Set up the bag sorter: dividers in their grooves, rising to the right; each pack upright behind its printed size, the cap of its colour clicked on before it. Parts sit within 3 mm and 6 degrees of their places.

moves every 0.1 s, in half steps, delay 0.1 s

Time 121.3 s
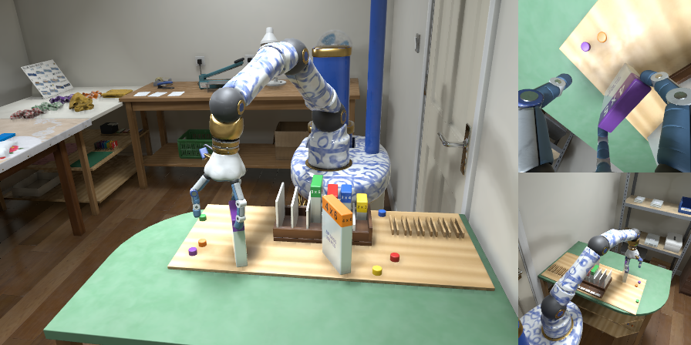C522 R471615473489599499599511513113t500438647i558531646m443531647e517539544

Rm503503500
Ri495501501
Rm505501501
Ri495499501m505499501
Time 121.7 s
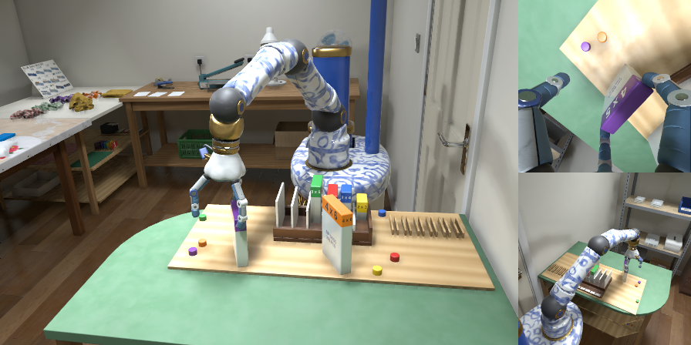C522 R471614473489599499599511513115t500437647i556534646m442535646e517539544

Rm506499501
R500498500i496498501m507498501
R502484501m508497501
R502464501i495498500
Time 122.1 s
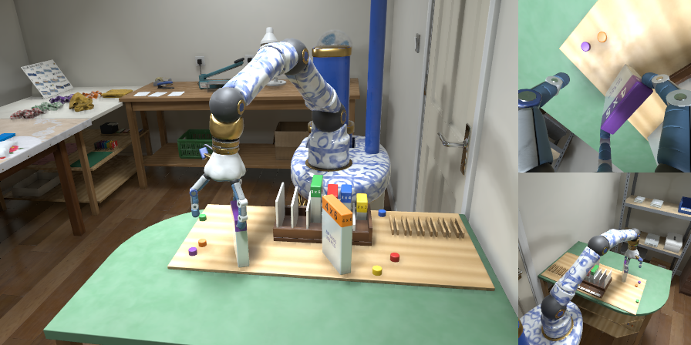C522 R471614473489599499599511513115t500437647i556533647m442534646e517538544

R508434506500502500500i494498500m508497501
R516414512500504500500
R532404524501508498500i493498501m508497501
R547406534504510498500
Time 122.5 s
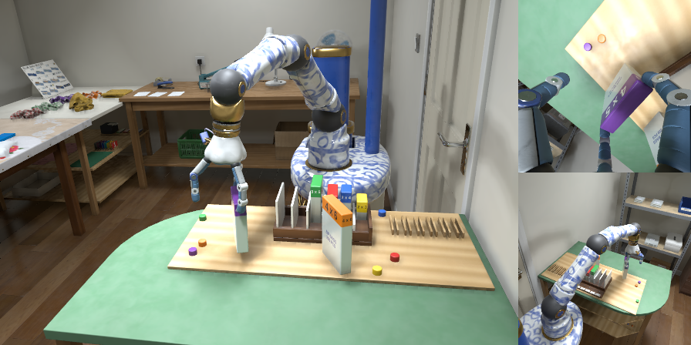C522 R473600475489599499599512511114t500437647i557532646m444533646e520533548

R561418545504514498500i492498501
R571430552504518498500
R581444559504520498500i491498500m509497500
R587458561507520498500
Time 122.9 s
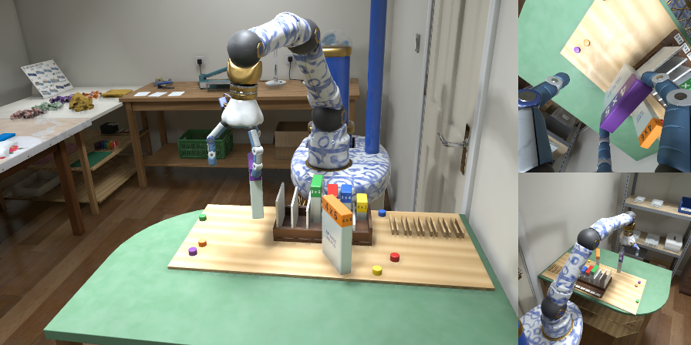C522 R487584485489599502599511500113t500437647i557532646m444532647e530523558

R590472563507522498500
R587484564507522498500i490498501
R576504555506518499500m510499501
R558524542504514498500
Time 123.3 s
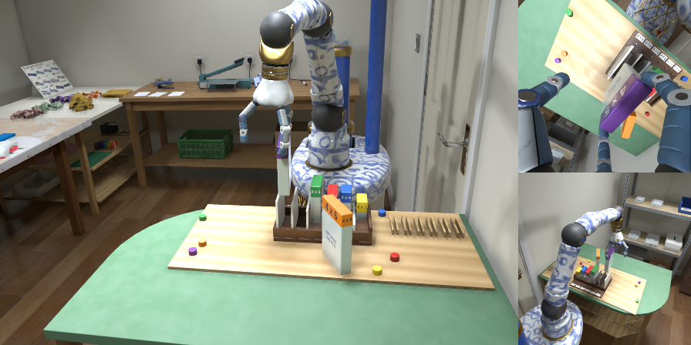C522 R505579498490599507598510486113t500437647i557532646m444531646e540515571

R534536525504510498500i489498501
R516536512
R505522504m511499501
R502508501i489498501
